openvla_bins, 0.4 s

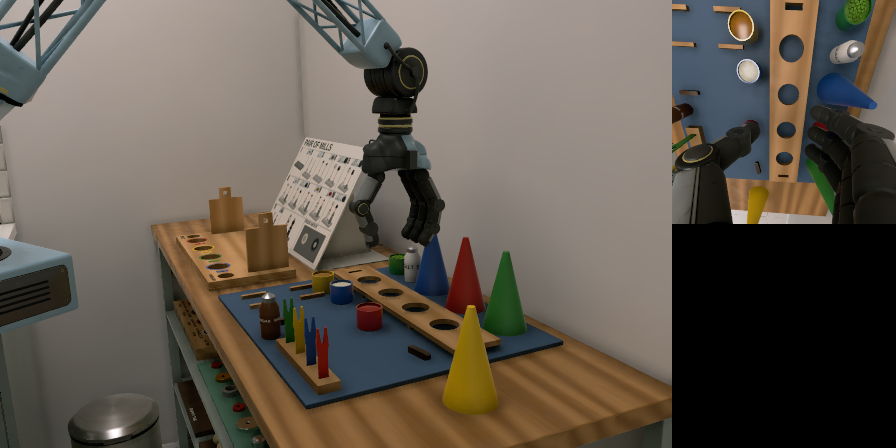R 105 15 1115, 1 98 21, 92 -10 39, 64, tips 0 -45 176, 30 42 178, 0 43 178, -30 43 178. Base. Camera 411, -4 -97 -22

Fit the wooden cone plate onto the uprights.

141 159 127 129 129 129 107 128 128 128 128 128 128 128 128 128 128 128 128 128 128 128
